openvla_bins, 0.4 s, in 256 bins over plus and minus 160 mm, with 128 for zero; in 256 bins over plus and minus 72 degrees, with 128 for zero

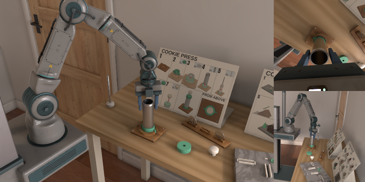R 50 70 1330, 2 86 51, 100 -6 6, 59. Base. Camera 887, -3 -86 -52

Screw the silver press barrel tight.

127 128 128 126 56 85 137 128 128 128
